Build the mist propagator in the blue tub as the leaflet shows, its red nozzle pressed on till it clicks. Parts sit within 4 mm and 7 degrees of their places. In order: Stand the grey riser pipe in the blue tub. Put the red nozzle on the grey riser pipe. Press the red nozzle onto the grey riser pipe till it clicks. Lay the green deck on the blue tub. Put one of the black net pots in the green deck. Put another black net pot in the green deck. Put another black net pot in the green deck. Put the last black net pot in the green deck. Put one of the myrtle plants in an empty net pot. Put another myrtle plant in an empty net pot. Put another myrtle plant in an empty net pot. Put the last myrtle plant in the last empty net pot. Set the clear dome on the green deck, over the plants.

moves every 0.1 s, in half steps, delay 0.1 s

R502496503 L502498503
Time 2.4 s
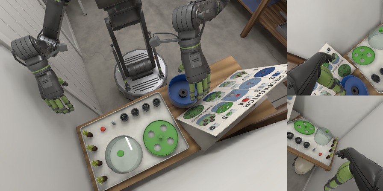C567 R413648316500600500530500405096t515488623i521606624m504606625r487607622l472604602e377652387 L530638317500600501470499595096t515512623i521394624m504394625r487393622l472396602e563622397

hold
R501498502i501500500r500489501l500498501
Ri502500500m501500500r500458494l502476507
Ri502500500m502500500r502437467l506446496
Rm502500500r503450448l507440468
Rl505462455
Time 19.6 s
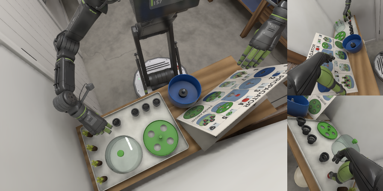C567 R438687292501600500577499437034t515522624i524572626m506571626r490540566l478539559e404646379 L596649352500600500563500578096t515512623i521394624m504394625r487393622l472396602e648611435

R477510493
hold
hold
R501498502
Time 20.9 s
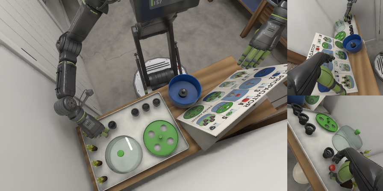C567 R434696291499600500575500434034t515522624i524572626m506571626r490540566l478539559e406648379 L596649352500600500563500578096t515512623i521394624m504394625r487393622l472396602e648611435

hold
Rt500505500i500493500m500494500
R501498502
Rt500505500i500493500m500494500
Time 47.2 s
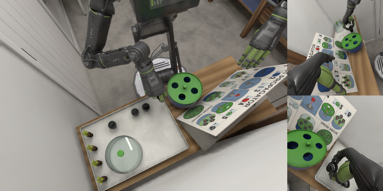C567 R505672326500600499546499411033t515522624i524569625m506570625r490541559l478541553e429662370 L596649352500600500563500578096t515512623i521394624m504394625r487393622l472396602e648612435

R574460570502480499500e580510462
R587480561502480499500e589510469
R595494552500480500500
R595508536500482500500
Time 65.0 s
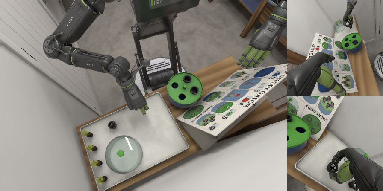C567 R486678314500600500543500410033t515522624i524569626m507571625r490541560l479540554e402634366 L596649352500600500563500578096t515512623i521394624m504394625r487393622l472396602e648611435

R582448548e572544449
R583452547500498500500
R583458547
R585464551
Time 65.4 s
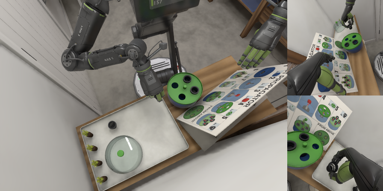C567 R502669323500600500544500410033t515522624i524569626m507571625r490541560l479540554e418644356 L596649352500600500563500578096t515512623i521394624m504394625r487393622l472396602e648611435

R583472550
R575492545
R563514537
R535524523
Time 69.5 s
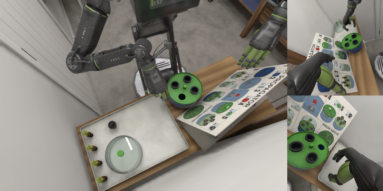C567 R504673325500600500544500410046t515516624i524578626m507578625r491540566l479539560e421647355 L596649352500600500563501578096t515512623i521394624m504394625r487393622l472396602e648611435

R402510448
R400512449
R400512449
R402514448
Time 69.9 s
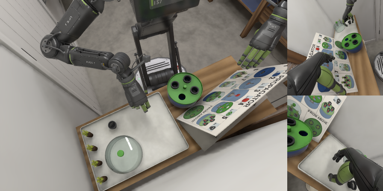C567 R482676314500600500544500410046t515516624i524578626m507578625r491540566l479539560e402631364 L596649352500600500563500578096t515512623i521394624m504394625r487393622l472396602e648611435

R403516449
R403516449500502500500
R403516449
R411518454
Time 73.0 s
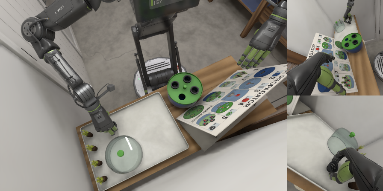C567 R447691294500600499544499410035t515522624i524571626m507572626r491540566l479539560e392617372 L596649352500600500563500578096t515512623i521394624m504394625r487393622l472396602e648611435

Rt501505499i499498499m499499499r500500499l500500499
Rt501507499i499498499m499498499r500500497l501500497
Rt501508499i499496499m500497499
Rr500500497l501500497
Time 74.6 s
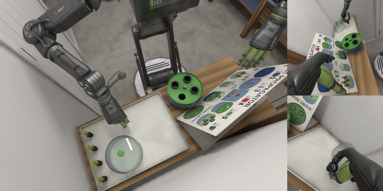C567 R465676300500600499549499413033t515522624i524570625m507571625r491541560l479540554e393618370 L596649352500600500563500578096t515512623i521394624m504394625r487393622l472396602e648611435

R601468534500490500500e543548455
R601472534500490500500e552552451
R601476534500490500500e563554449
R601478534500490500500e571550447
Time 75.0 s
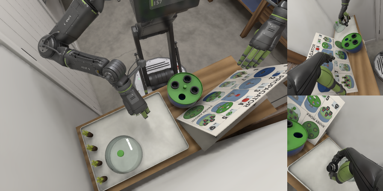C567 R485671306500600499554499416033t515522624i524570625m507571625r491541560l479540554e402628361 L596649352500600500563500578096t515512623i521394624m504394625r487393622l472396602e648612435

R604480535502490499500
R604482535502488499500
R602486536500488500500
R602490536500490500500
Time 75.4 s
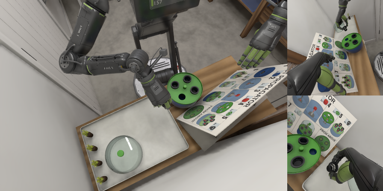C567 R507667313500600500561500420033t515522624i524570625m507571625r491541560l479540554e419639350 L596649352500600500563500578096t515512623i521394624m504394625r487393622l472396602e648612435

R595498533499492498500
R581504528499492498500
R554512519500494500500
R526516512500496500500
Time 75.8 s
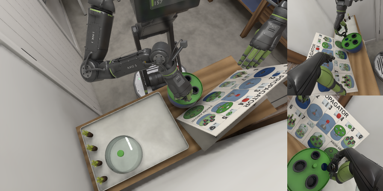C567 R529667320500600500566500425033t515522624i524570625m507571625r491541560l479540554e439645343 L596649352500600500563501578096t515512623i521394624m504394625r487393622l472396602e648611435

R509512506
hold
hold
hold
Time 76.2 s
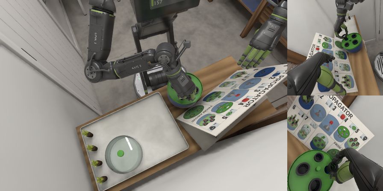C567 R532669321500600500567500426033t515522624i524570625m507571625r491541560l479540554e443647343 L596649352500600500563500578096t515512623i521394624m504394625r487393622l472396602e648611435

hold
hold
R496498500
R493498500
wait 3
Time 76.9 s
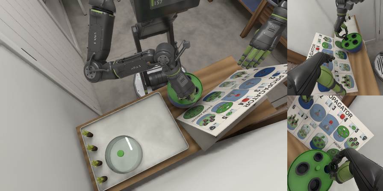C567 R531669321500600500567500426033t515522624i524570625m507571625r491541560l479540554e442647343 L596649352500600500563500578096t515512623i521394624m504394625r487393622l472396602e648611435

R498508504
R498518504
R498528504
R498532504
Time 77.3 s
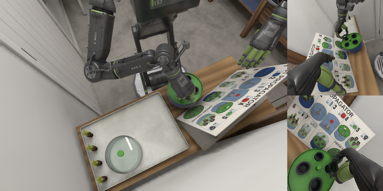C567 R531671321500600500567500426033t515522624i524570625m507571625r491541560l479540554e442647344 L596649352500600500563501578096t515512623i521394624m504394625r487393622l472396602e648611435

R497530502
R498524501t500504499i500497499r500501499
R498512501t500501500i500499500m500499500r500500499
R498502501t500499500i500501500m500501500r500499500
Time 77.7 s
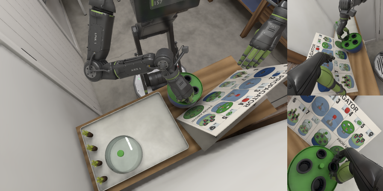C567 R531678321500600500567500426033t515522624i524570625m507571625r491541560l479540554e440650346 L596649352500600500563500578096t515512623i521394624m504394625r487393622l472396602e648611435

Rt500497500i500504500m500504500r500500501
Rt500498500i500503500m500503500
hold
Ri500501500r500500502l500500502
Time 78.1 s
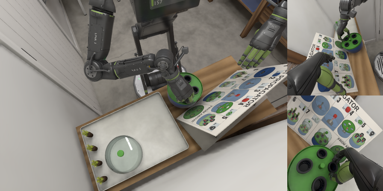C567 R531678321500600500567500426039t514520624i524573625m507574625r491541560l479540554e440650347 L596649352500600500563501578096t515512623i521394624m504394625r487393622l472396602e648611435

Rr500498503l500499504
Rt501500500r500498503l500499504
Rr500499503l500499503
hold
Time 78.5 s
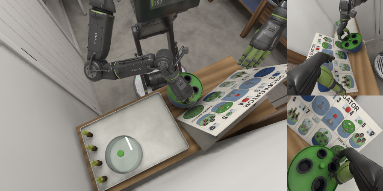C567 R531678321500600500567500426040t515519624i524574625m507574625r491539564l479539558e440650347 L596649352500600500563501578096t515512623i521394624m504394625r487393622l472396602e648611435

R498496501l500500501
R498486501r499501501l500500501
R496476500r499501501
R482470497500504500500e489482490
R463470490500510500500r500500501
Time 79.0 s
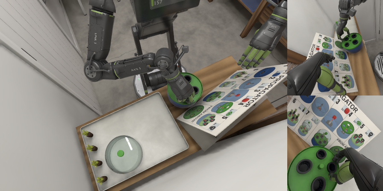C567 R531676321500600500567500426040t515519624i524574625m507574625r490540565l478539559e441649346 L596649352500600500563501578096t515512623i521394624m504394625r487393622l472396602e648611435

R436474481500516500500
R415480473500520500500
R401484469500524500500
R398486469500526500500
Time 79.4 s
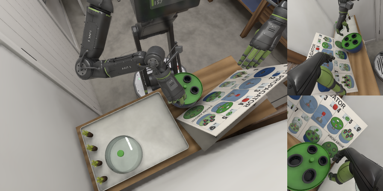C567 R519671317500600500559500419040t515519624i524574625m507574625r490540566l478539559e431645347 L596649352500600500563501578096t515512623i521394624m504394625r487393622l472396602e648611435

R398488469500526500500
R397490467500524500500
R395492466500524500500
R397494467500526500500e433448537
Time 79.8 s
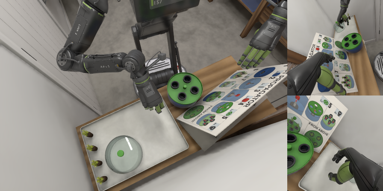C567 R497668310500600500542500409040t515519624i524574625m507574625r490540566l478539559e414638354 L596649352500600500563501578096t515512623i521394624m504394625r487393622l472396602e648611435

R398494469501526502500
R398494469501526502500
R399496466500526500500
R397498467500526500500
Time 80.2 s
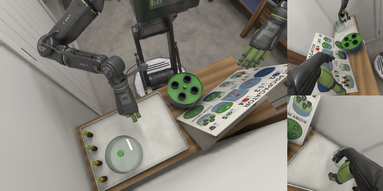C567 R478667304500600500527500404040t515519624i524574625m507574625r490540566l478539559e401626362 L596649352500600500563500578096t515512623i521394624m504394625r487393622l472396602e648611435

R398498469500524500500
R398498469498526501500
R397498467498526501500
R397500467500526500500
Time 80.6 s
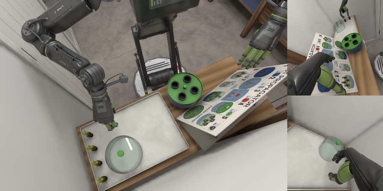C567 R453667295500600500505500400040t515519624i524574625m507574625r490540566l478539559e393615370 L596649352500600500563500578096t515512623i521394624m504394625r487393622l472396602e648611435

R397504467500526500500
R401508469501524502500
R409512471499522503500
R421516476498520501500
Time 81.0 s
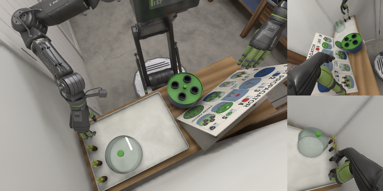C567 R431668288501600500486500401040t515519624i524574625m507574625r490540566l478539559e390608374 L596649352500600500563500578096t515512623i521394624m504394625r487393622l472396602e648611435

R446518484498514501500
R471518495500508500500
R490510499
R498502501
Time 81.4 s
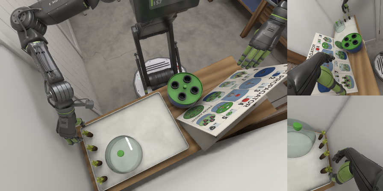C567 R418672284501600500476500403040t515519624i524574625m507574625r490540566l478539559e389607375 L596649352500600500563500578096t515512623i521394624m504394625r487393622l472396602e648611435

hold
hold
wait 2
R502498503
R504496502
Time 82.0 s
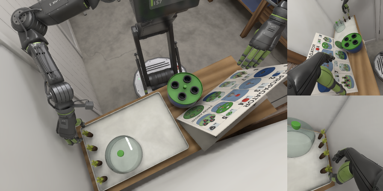C567 R418673283501600500475500403040t515519624i524574625m507574625r490540566l478539559e390608374 L596649352500600500563500578096t515512623i521394624m504394625r487393622l472396602e648611435

hold
hold
hold
R502508503498498501500
R502520503498494501500
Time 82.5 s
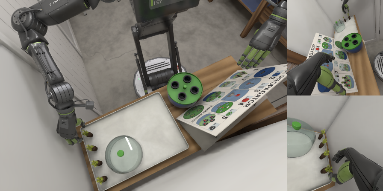C567 R418673283500600500475500403040t515519624i524574625m507574625r490540566l478539559e390608374 L596649352500600500563500578096t515512623i521394624m504394625r487393622l472396602e648612435

R502536503500494500500
R501548502500496500500
R501554502
R499552503
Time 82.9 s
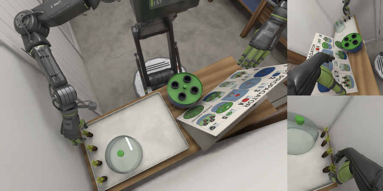C567 R419680284500600500479500402040t515519624i524574625m507574625r490540566l478539559e390611374 L596649352500600500563500578096t515512623i521394624m504394625r487393622l472396602e648612435

R499540503
R501526502
R501510502
hold
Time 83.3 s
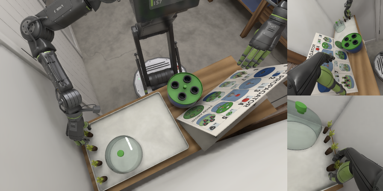C567 R419690284500600500479500402040t515519624i524574625m507574625r490540566l478539559e392616373 L596649352500600500563500578096t515512623i521394624m504394625r487393622l472396602e648612435

hold
Rt500505500i500495500m500495500
hold
R499498503t500505500i500495500m500495500
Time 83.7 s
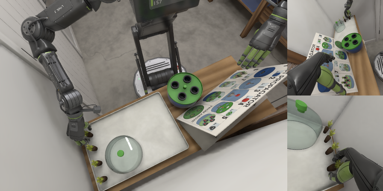C567 R419690284500600500479500402035t515522624i524571625m507571625r490540566l478539559e392617373 L596649352500600500563500578096t515512623i521394624m504394625r487393622l472396602e648611435

Rt500505500i500495500m500495500
Rt500504500i500495500m500495500
Rt500504500i500495500m500495500
Rt500505500i500495500m500495500
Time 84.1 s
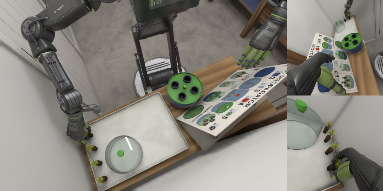C567 R419690284500600500479500402023t515527625i524565625m507565625r490540566l478539559e392617373 L596649352500600500563500578096t515512623i521394624m504394625r487393622l472396602e648611435

Rt500505500i500495500m500495500
Rt500501500i500499500m500499500
Rt500505499i499498499m500498499r500500499l501500499
Rt500505498r500500497l501501498
Rt500507498i499496499m500496499l501500497
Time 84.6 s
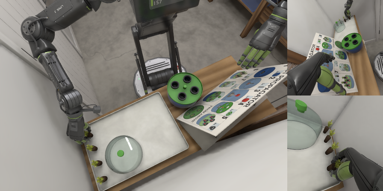C567 R419690284500600500479500402019t515528625i524562626m507562626r490540566l479539559e392617373 L596649352500600500563500578096t515512623i521394624m504394625r487393622l472396602e648612435

Rr500500497
Rl500500498
hold
R501496502i500496499r500501498l500501499
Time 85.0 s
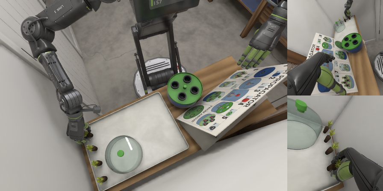C567 R419690284500600500479500402018t515529624i524562626m507562626r490540562l479539556e392617373 L596649352500600500563500578096t515512623i521394624m504394625r487393622l472396602e648612435

R501484502
R505470504500498500500
R522450512500492500500
R544438522500488500500
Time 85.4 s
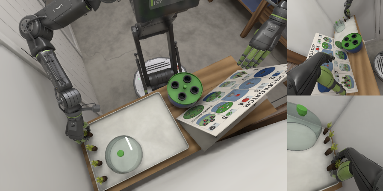C567 R419686284500600500480500402018t515529624i524561626m507562626r490541561l479540555e391615374 L596649352500600500563500578096t515512623i521394624m504394625r487393622l472396602e648612435

R568438533500482500500
R583448543500476500500
R592456547500474500500
R595464547500472500500
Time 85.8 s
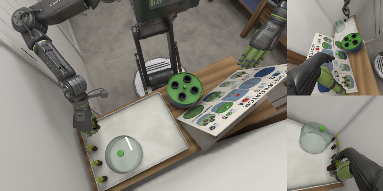C567 R435674291500600499495499400018t515529624i524561626m507562626r490541561l479540555e389608375 L596649352500600500563500578096t515512623i521394624m504394625r487393622l472396602e648612435

R596470549502472499500
R596474549502472499500
R598478548500472500500e512532481
R598480548500472500500e518540475
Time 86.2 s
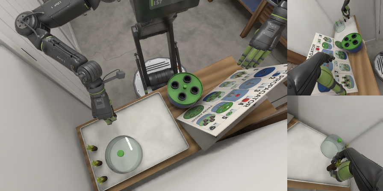C567 R456668302499600500516500401018t515529624i524561626m507562626r490541561l479540555e390611373 L596649352500600500563500578096t515512623i521394624m504394625r487393622l472396602e648612435

R598480548502472499500e525546468
R596482549502472499500
R599484550499472498500
R598486548499472498500
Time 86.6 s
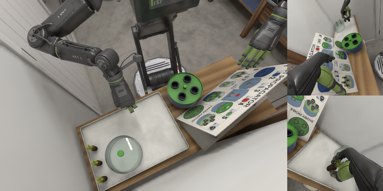C567 R477665312499600500536500407018t515529624i524561626m507562626r490541561l479540555e396621367 L596649352500600500563500578096t515512623i521394624m504394625r487393622l472396602e648611435

R596488549500472500500t502506499m499496498
R599488550502472499500
R599488550502472499500
R598490548500472500500
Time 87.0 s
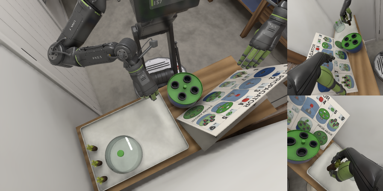C567 R498663322500600500555500416018t516528625i524561626m506561625r490541561l479540555e409634356 L596649352500600500563500578096t515512623i521394624m504394625r487393622l472396602e648611435

R596492549499472498500
R597494551499472498500
R597498551500472500500
R596500549502472499500t499507498m500498499
